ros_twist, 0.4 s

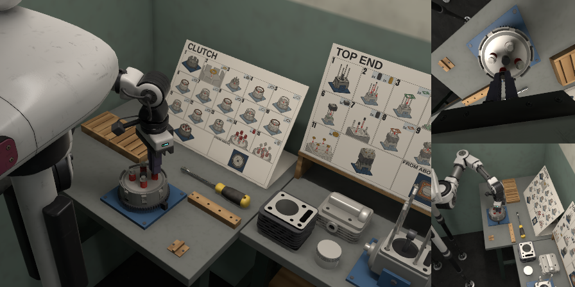R 564 -31 906, 0 0 -100, 51 86 0, 9. Base. Camera -182 -522 1643, 74 33 -59, 45 -89 6

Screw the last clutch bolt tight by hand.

twist: {linear: {x: 0.000, y: 0.000, z: 0.000}, angular: {x: -0.01, y: -0.01, z: 0.24}}
gripper: {position: 0.024}
cmd_vel: {linear: {x: 0.000, y: 0.000}, angular: {z: 0.000}}
